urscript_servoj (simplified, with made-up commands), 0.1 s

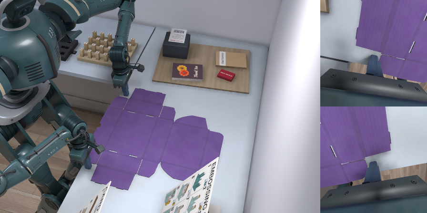R joints 46 42 -68 123 54 -96 61, 357 -142 13, 10 1 -100, 18 -98 1, 0. L joints 76 72 -107 139 56 -73 84, 290 259 13, 12 3 -99, 19 -98 0, 0. Torso joints 372. Base. Camera 942 -793 1170, -30 64 -71, 90 44 2
right: servoj([0.8088, 0.7361, -1.1847, 2.1492, 0.9342, -1.6792, 1.0691])
right: rq_move(255)
left: servoj([1.3179, 1.2598, -1.8741, 2.4218, 0.9708, -1.2736, 1.4667])
left: rq_move(255)
set_torso([0.372])
set_base([0.000, 0.000, 0.0000])

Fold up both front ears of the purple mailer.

right: servoj([0.8148, 0.7000, -1.1909, 2.1354, 0.9274, -1.6864, 1.0846])
left: servoj([1.3137, 1.2261, -1.8680, 2.4240, 0.9781, -1.2824, 1.4955])
set_torso([0.371])
set_base([0.000, 0.000, 0.0002])
